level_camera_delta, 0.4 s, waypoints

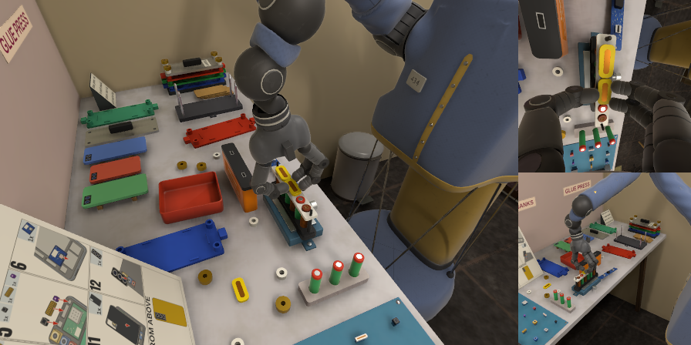R 60 435 448, 24 97 9, 90 -25 35, 15, tips 0 -20 158, 15 18 160, -15 18 160. Camera 530, -2 66 75, 100 2 0

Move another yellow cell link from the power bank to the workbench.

R497499499509500480485t500503499i500497498m500497499
